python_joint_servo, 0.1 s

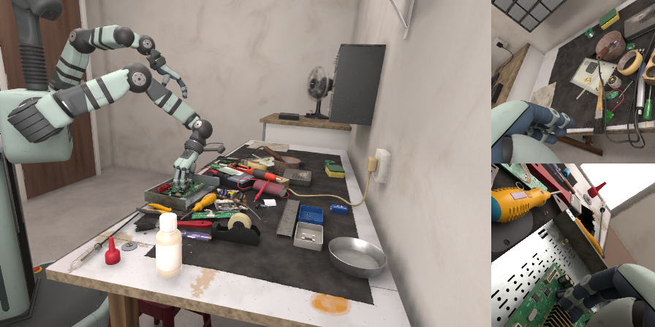R joints 122 2 4 77 69 -66 84, 456 -334 23, -6 4 -100, -80 -60 2, 19, tips 13 23 104, 21 55 105, 5 56 105, -9 36 47. L joints 158 -8 56 75 60 -39 -6, 495 -41 300, 0 0 -100, -100 0 0, 81, tips 13 10 103, 18 -89 104, 3 -89 105, -11 -90 102. Torso joints 540. Camera 213 -1147 343, 48 83 -27, 87 -48 6
right.servo_j([2.138, 0.032, 0.075, 1.341, 1.203, -1.145, 1.468])
right.gripper.move(0.019)
right.move_thumb(0.013, 0.023, 0.104)
right.move_index(0.021, 0.055, 0.105)
right.move_middle(0.005, 0.056, 0.105)
right.move_ring(-0.009, 0.036, 0.047)
left.servo_j([2.752, -0.134, 0.977, 1.317, 1.044, -0.673, -0.100])
left.gripper.move(0.081)
left.move_thumb(0.013, 0.010, 0.103)
left.move_index(0.018, -0.089, 0.104)
left.move_middle(0.003, -0.089, 0.105)
left.move_ring(-0.011, -0.090, 0.102)
torso.move(0.540)

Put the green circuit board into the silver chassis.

right.servo_j([2.135, 0.031, 0.077, 1.339, 1.203, -1.146, 1.470])
right.gripper.move(0.006)
right.move_thumb(0.014, 0.023, 0.104)
right.move_index(0.021, 0.054, 0.105)
right.move_middle(0.005, 0.055, 0.105)
left.servo_j([2.751, -0.135, 0.977, 1.316, 1.044, -0.673, -0.100])
